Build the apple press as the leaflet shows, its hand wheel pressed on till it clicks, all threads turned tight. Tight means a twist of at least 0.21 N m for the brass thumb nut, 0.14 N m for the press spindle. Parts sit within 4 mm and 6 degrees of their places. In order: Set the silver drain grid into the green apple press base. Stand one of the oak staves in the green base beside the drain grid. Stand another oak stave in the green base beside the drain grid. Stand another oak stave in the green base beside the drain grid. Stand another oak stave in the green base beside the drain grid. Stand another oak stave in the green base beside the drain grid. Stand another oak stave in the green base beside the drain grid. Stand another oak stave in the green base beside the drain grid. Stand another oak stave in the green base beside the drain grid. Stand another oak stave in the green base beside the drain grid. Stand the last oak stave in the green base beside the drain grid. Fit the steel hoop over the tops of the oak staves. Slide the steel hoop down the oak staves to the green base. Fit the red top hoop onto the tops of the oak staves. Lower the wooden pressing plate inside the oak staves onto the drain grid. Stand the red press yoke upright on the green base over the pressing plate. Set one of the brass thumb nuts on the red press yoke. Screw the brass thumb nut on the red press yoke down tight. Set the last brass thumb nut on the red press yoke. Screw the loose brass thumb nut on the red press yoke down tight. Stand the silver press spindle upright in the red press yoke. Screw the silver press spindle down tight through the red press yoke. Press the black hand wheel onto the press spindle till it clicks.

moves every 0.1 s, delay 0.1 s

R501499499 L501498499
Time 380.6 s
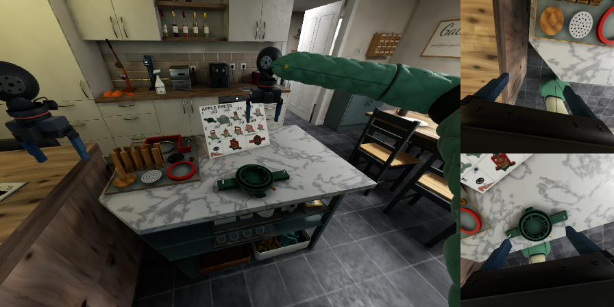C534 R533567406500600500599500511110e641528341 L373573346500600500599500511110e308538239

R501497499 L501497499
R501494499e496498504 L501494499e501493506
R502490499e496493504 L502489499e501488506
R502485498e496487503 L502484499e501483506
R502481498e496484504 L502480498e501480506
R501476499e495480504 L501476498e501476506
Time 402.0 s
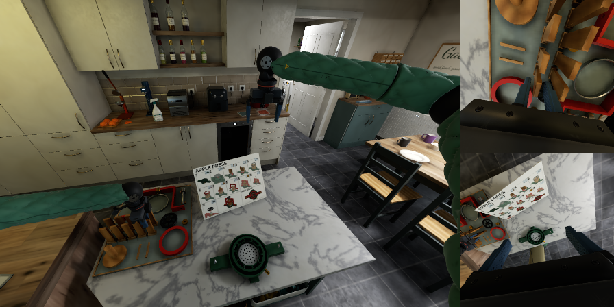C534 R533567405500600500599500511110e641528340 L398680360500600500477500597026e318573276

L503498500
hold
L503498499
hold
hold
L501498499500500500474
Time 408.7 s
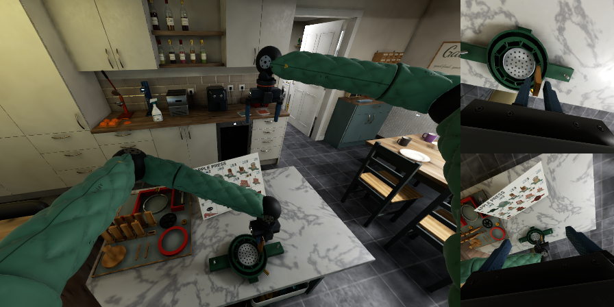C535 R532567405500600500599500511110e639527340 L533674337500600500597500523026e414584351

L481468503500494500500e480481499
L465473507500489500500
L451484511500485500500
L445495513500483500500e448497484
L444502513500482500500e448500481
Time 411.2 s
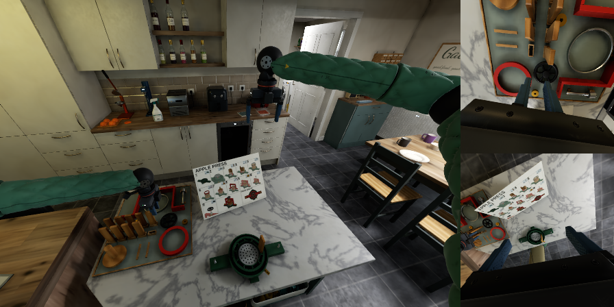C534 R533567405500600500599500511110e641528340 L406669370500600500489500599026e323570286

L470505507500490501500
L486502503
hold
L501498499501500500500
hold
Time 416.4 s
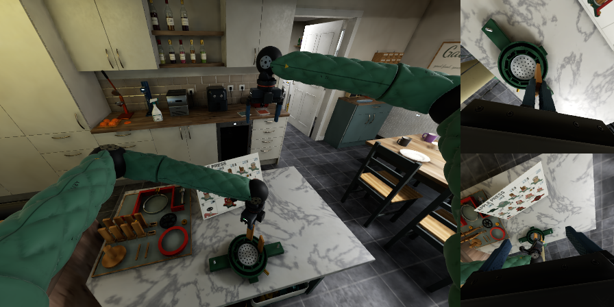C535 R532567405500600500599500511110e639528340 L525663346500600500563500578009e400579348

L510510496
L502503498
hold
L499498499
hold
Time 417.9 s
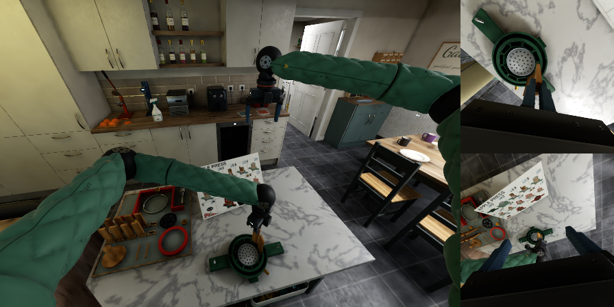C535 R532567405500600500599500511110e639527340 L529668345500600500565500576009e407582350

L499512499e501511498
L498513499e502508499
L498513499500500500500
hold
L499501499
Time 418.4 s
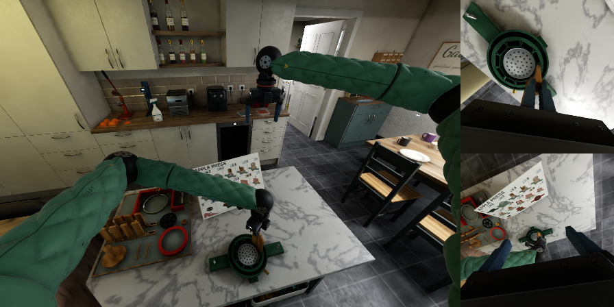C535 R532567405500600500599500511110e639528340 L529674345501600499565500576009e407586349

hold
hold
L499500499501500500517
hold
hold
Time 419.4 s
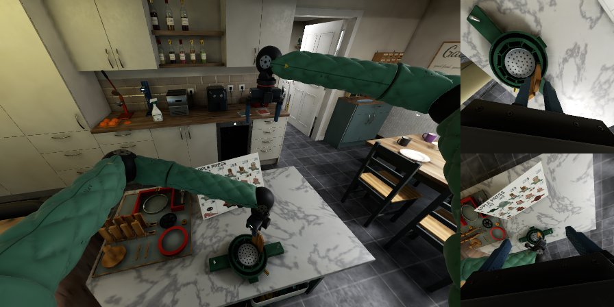C535 R532567405500600500599500511110e639527339 L528669344500600500566500575026e406584349

L462479503500516500500
L456490503500519500500
L454500503500519500500
L453502503500520501500e461490486
L454502503500520501500e463489485
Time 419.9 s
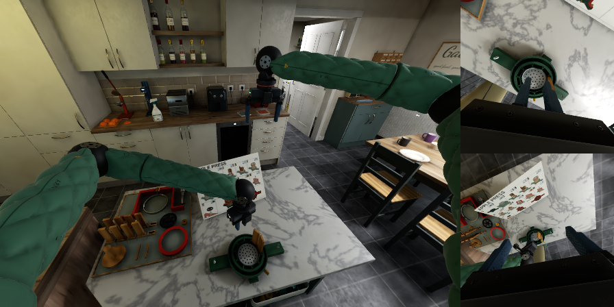C535 R532567405500600500599500511110e639527340 L508663346501600500585499553026e389575345

L456501503500520500500e464487484
L455502503499520500500
L455501503500520500500
L453501503500520501500
L452501503500520500500e466489478
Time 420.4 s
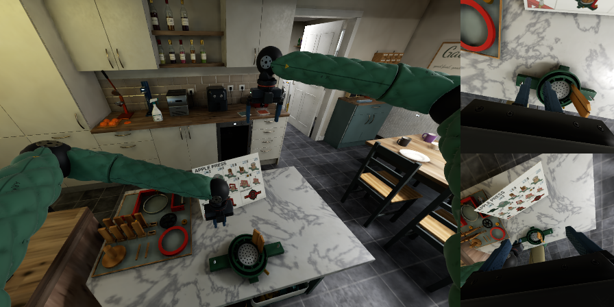C535 R533567405500600500599500511110e640528340 L486664348500600500598500519026e369568336

L454502503500520500500
L455501504500520500500
L454502503500520501500
L454501503500520500500e470493474
L455501503500520500500e473492475
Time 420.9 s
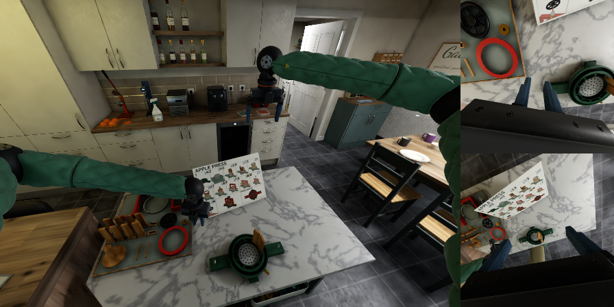C535 R533567405500600500599500511110e641528340 L463666350500600500599500484026e351563323

L454501504500520500500e473491474
L454502503500520501500e474492474
L453501503500520501500e476492474
L455502503500520500500e478496474
L455502503500520500500e479496473
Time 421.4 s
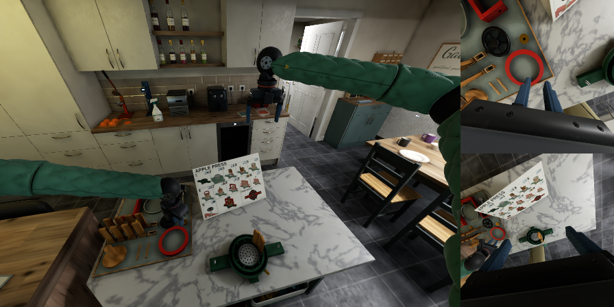C534 R533567405500600500599500511110e641528340 L440667353500600500587500451026e336558308

L455501504500520500500e480494474
L455501504500520500500
L456501503500520500500
L454502503501521501500
Re494504505 L455501503501520501500e487497478
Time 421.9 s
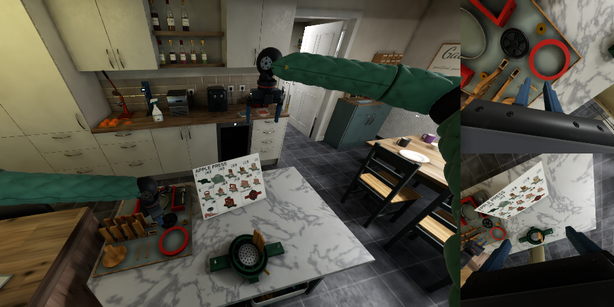C534 R533567405500600500599500511110e641528340 L416669355501600499564499423026e325556292

L455501504500520501500e488498479
L456500504500520500500e487509475
L455501504500521500500e487512474
L460503502500518500500
L471503502500514501500
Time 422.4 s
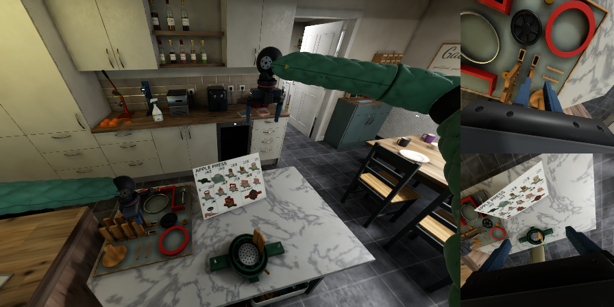C534 R533567405500600500599500511110e641528340 L393670357501600500533499406026e317557275

L482504501500509501500
hold
hold
L501498499
hold
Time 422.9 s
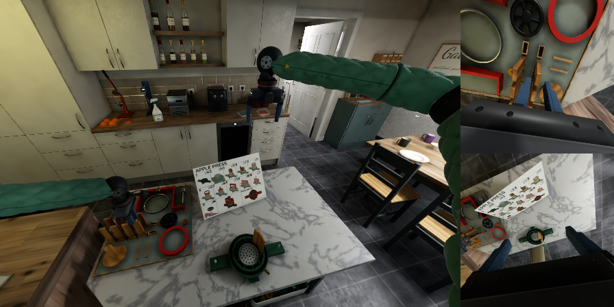C534 R533567405500600500599500511110e641528340 L387671358500600499523499403026e315558271

L501503498
L502512498
L502519499
L502521499501501500500
L502515499e506504514
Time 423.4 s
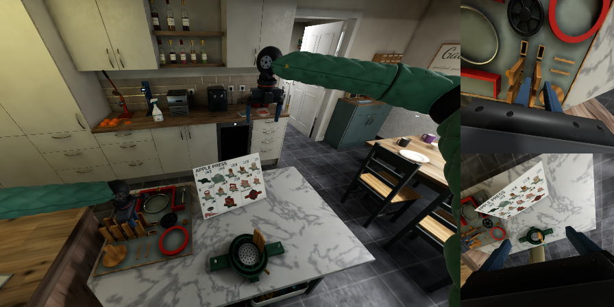C534 R533567405500600500599500511110e641528340 L387677358500600500523500403026e315559272

L501507499e505503511
Le504501509
L501498498
hold
hold
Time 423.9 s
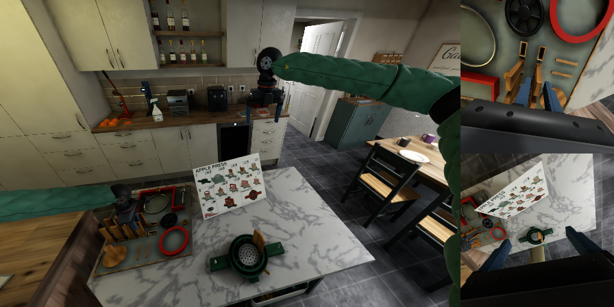C534 R533567405500600500599500511110e641528340 L387681358500600500522500402026e316561274

hold
hold
L502498499
L502498499
hold
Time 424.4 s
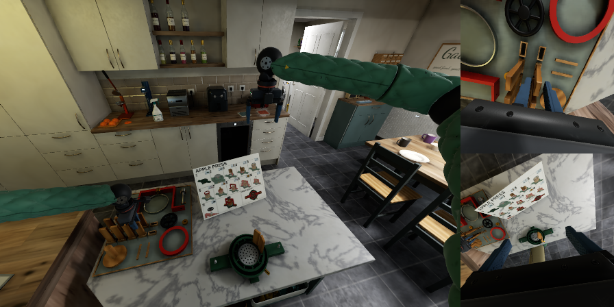C534 R533567405500600500599500511110e641528340 L387681358500600500522500402026e316561274

hold
L501498499500500500474
hold
hold
hold
hold
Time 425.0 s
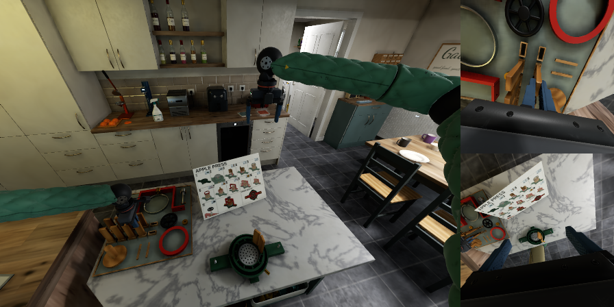C534 R533567405500600500599500511110e641528340 L387681358500600500522500402009e316561274

hold
L502491499
L503477499
L513468498
L531468496500502500500e507491517
L548477495500503500500e515491532
L556487495499504500500
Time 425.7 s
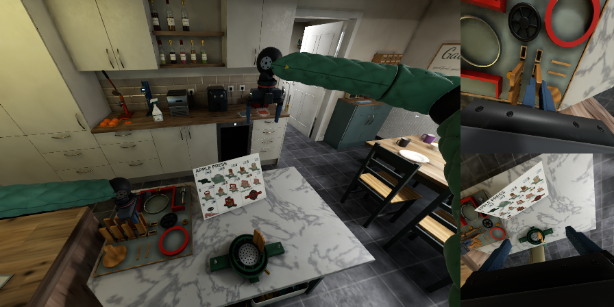C534 R533567405500600500599500511110e642528340 L393671357500600501521500402009e316558274

L560495495499504500500
L560497495500504500500
L560498494500504500500e529504548
L558497493500504500500e531502547
L559496494500504500500e533503548
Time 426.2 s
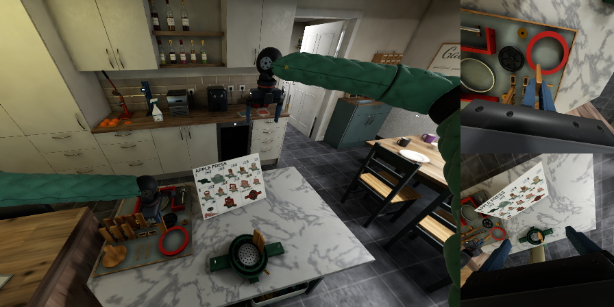C534 R533567405500600500599500511110e641528340 L421668355500600500514500401009e326558293

L559497494500503499500e536504546
L559497494500503499500
L559497494500504500500
L558498494500504500500
L558498495500504500500e545509541
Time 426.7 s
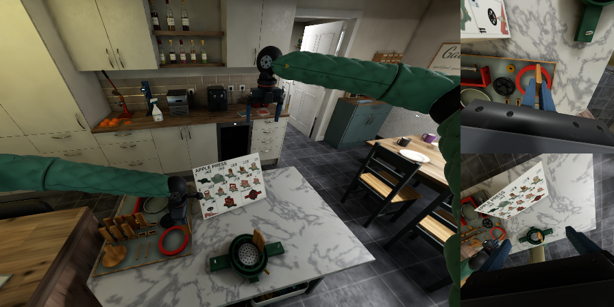C534 R533567405500600500599500511110e641528340 L451666353500600500508500400009e343558315

L558497495501504499500e547506539
L558497494501504499500e550507537
L558497493500504499500e550509534
L558497494500504500500e551510532
L557497494500503500500e554509530
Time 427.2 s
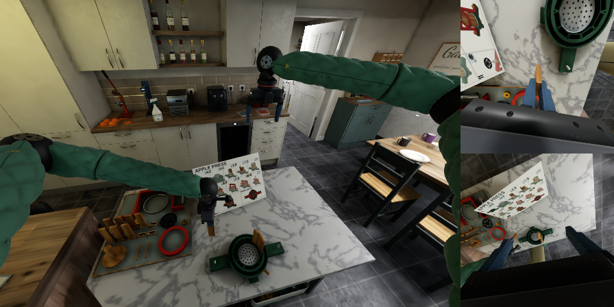C535 R533567405500600500599500511110e641528339 L481666351500600500501500400009e366561334

L558497494500504500500e553510527
L558497495500504499500e554509524
L557496495500504499500
L550501494500503499500
L537503495
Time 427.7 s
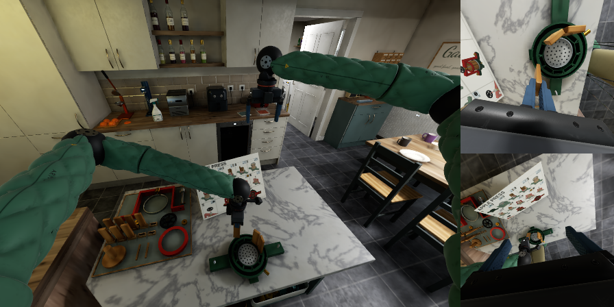C535 R533567405500600500599500511110e640528340 L510665349500600500494500400009e392564347

L520505496501501500500
L508502498501501500500
hold
hold
hold
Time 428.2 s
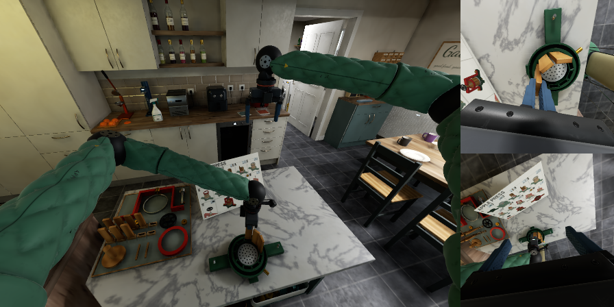C535 R532567405500600500599500511110e639527340 L521666348500600500492500400009e402567351

hold
L499499498
hold
L498499498
hold
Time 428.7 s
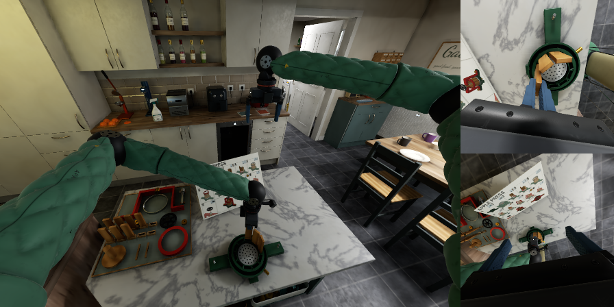C535 R532567405500600500599500511110e639527340 L521666348500600500492500400009e403567351

hold
hold
L499505499
L499511500
L499513500500500499500
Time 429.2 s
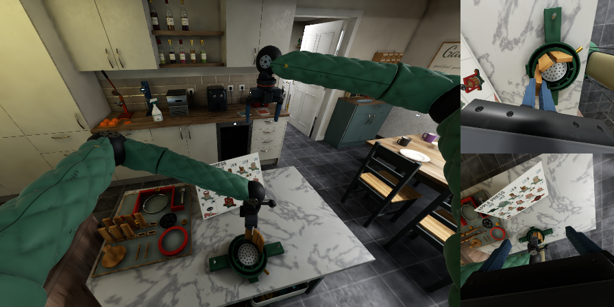C535 R532567405500600500599500511110e639527340 L521667348500600500492500400009e403568351

L500512499e503508500
L499511499e504508500
L499510499
L499506499
hold
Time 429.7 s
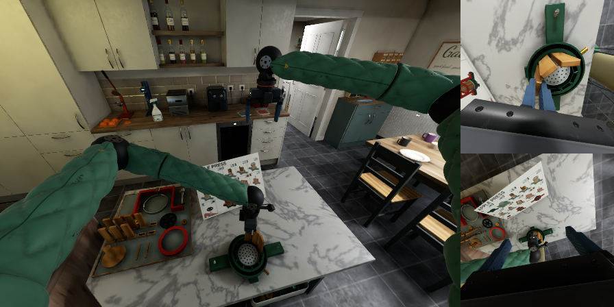C535 R532567405500600500599500511110e639528340 L521674348501600500492500400009e403572350

hold
L499500499500500500517
hold
hold
hold
hold
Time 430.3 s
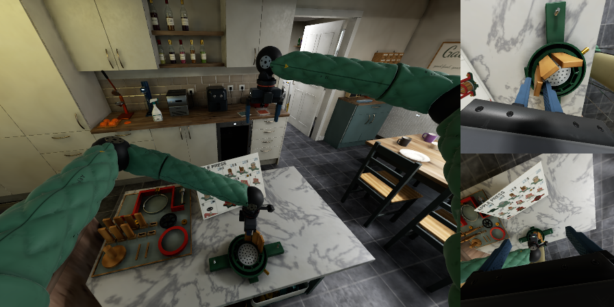C535 R532567405500600500599500511110e639528340 L520675348501600500492500400026e403572350

hold
L499490498
L497476498
L485470501500499500500
L466475505500497500500e466483491
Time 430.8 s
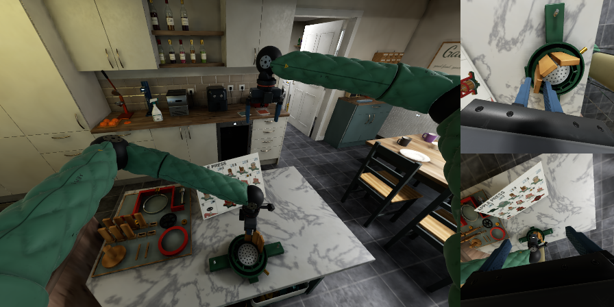C535 R532567405500600500599500511110e639527340 L520671348501600500492500400026e402570350

L450486507500496500500e453487485
L442494508500496500500e450491481
L439500508500496500500e450495478
L441502508500497500500
L441502508500497501500
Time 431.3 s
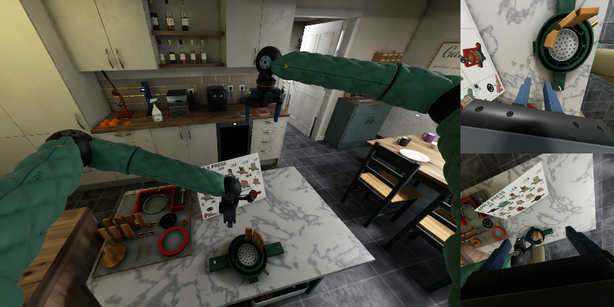C535 R532567405500600500599500511110e640528340 L497665352501600500498500400026e380563342

L442501508500496501500
L441501508500496500500e455495470
L441502508500496500500
L441502508500496500500
L441502508500496501500
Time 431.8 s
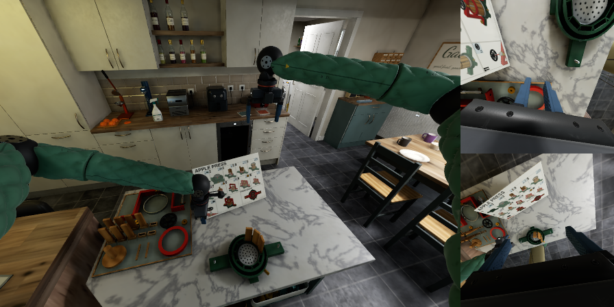C535 R533567405500600500599500511110e640528339 L467666356501600500504500400026e355560326

L440501509500496501500e466497468
L441501508500497500500e469496468
L442501509501497500500e470496467
L441501509501496501500e473499468
L441501508500496501500e475501468
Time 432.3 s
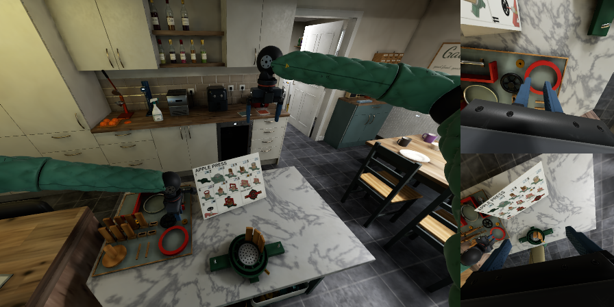C535 R533567405500600500599500511110e641528340 L438667361501600500510500401026e336558307

L443502507500496500500e479502471
L441501509500496500500e480500471
L441501509500496500500e483501474
L442501509500496501500e486502476
L443501508500496501500e487502478
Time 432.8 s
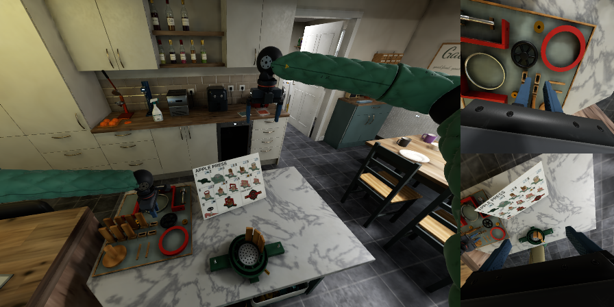C534 R533567405500600500599500511110e641528340 L407669366501600500518500402026e323557289

L449502507500497501500e491502483
L462504505500498500500e496503492
L477504503
L490502501501499501500
hold
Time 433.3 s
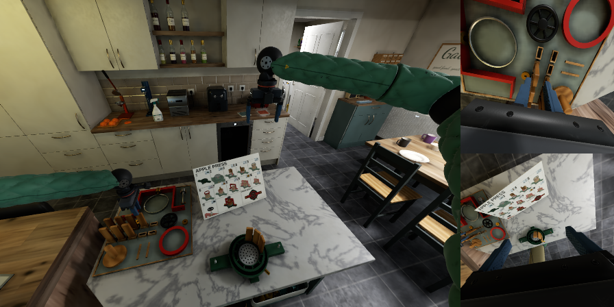C534 R533567405500600500599500511110e642528340 L384671370501600500522499403026e318558278

hold
hold
hold
hold
L502498499
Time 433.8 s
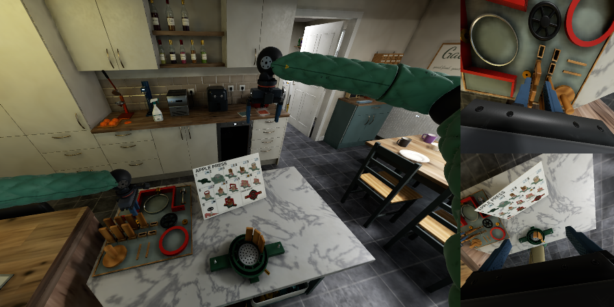C534 R533567405500600500599500511110e641528340 L384672370500600500523500403026e317558277

hold
hold
L502498499
hold
L501499499
